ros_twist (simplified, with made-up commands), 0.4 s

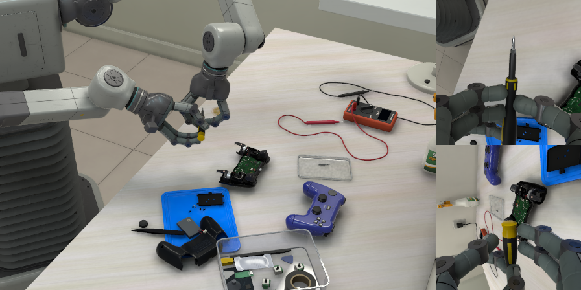R 493 424 876, 34 80 -50, -15 -48 -86, 21, tips 0 -20 145, 12 19 146, -12 19 146. L 451 443 862, -7 -20 -98, 37 90 -21, 5, tips 0 13 130, 12 -9 130, -12 -9 130. Camera 1587 58 1738, -74 28 -62, 35 94 1

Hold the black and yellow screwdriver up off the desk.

right_twist: {linear: {x: 0.000, y: 0.000, z: 0.000}, angular: {x: 0.00, y: 0.00, z: 0.00}}
right_gripper: {position: 0.000}
right_thumb: {thumb_x: 0.000, thumb_y: 0.012, thumb_z: 0.000}
right_index: {index_x: 0.000, index_y: -0.013, index_z: 0.000}
right_middle: {middle_x: 0.000, middle_y: -0.006, middle_z: 0.002}
left_twist: {linear: {x: 0.000, y: 0.000, z: 0.000}, angular: {x: 0.00, y: 0.00, z: 0.00}}
left_gripper: {position: 0.000}
left_thumb: {thumb_x: 0.000, thumb_y: 0.000, thumb_z: 0.000}
left_index: {index_x: 0.000, index_y: 0.000, index_z: 0.000}
left_middle: {middle_x: 0.000, middle_y: 0.000, middle_z: 0.000}
